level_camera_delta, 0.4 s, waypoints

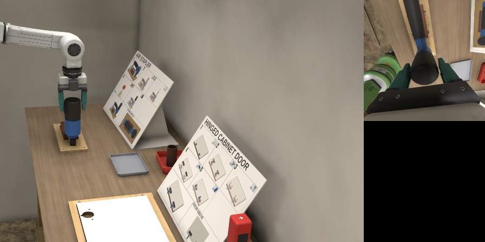R -343 741 1795, 0 100 0, 96 0 29, 69. Base. Camera 909, 3 39 92, 100 -7 0

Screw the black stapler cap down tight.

R500500501500397500500 B500500500
